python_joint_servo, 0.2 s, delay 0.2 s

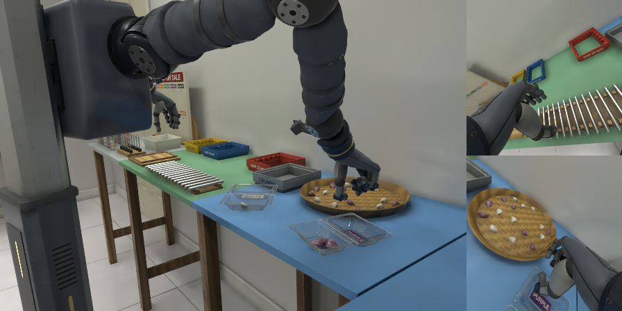R joints 34 101 -76 120 25 -32 83, 375 -484 59, 0 0 -100, 95 -30 0, 18, tips 17 23 107, 17 70 107, 6 43 74, -10 40 66, -21 39 59. L joints 80 69 -88 142 45 -78 78, 420 220 185, 0 0 -100, -100 0 0, 60, tips 15 -10 124, 21 -84 125, 4 -84 125, -12 -85 122, -27 -87 109. Torso joints 698. Camera -387 -807 352, 73 65 -22, 66 -75 -5
right.servo_j([0.597, 1.759, -1.319, 2.093, 0.440, -0.555, 1.444])
right.gripper.move(0.018)
right.move_thumb(0.017, 0.023, 0.107)
right.move_index(0.017, 0.070, 0.107)
right.move_middle(0.006, 0.043, 0.074)
right.move_ring(-0.010, 0.040, 0.066)
right.move_little(-0.021, 0.039, 0.059)
left.servo_j([1.391, 1.200, -1.542, 2.472, 0.794, -1.366, 1.355])
left.gripper.move(0.060)
left.move_thumb(0.015, -0.010, 0.124)
left.move_index(0.021, -0.084, 0.125)
left.move_middle(0.004, -0.084, 0.125)
left.move_ring(-0.012, -0.085, 0.122)
left.move_little(-0.027, -0.087, 0.109)
torso.move(0.698)

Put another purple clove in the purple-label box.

right.servo_j([0.682, 1.555, -1.276, 2.025, 0.502, -0.905, 1.585])
right.gripper.move(0.019)
left.servo_j([1.389, 1.199, -1.543, 2.471, 0.791, -1.365, 1.355])
left.move_thumb(0.015, -0.009, 0.124)
left.move_index(0.021, -0.085, 0.125)
